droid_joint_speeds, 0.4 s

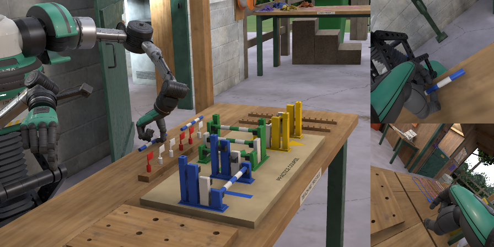R joints 36 11 -34 109 -31 -99 55, 570 -157 972, 35 -24 -91, 74 -52 42, 12, tips 15 28 124, 15 66 125, 6 43 74, -10 40 66, -21 39 60. L joints 62 78 -82 103 101 -96 -140, 294 375 801, 0 1 -100, 96 28 0, 9, tips 18 -30 106, 18 -64 108, 7 -43 74, -10 -40 66, -21 -39 60. Torso joints 257. Base. Camera 1454 -657 1345, -67 68 -30, 73 68 -6

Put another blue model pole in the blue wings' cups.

[0.00, 0.00, 0.00, -0.01, 0.00, 0.00, 0.00, 0.88, 0.000, 0.000, 0.000, 0.000, 0.000, 0.000, 0.000, 0.000, 0.000, 0.000, 0.000, 0.000, 0.000, 0.000, 0.000, -0.02, -0.02, -0.01, -0.04, -0.01, 0.02, -0.02, 0.98, 0.000, -0.006, 0.001, 0.002, 0.011, 0.001, -0.001, 0.000, 0.003, 0.000, 0.000, 0.000, 0.000, 0.000, 0.000, 0.000, 0.000, 0.000, 0.000]
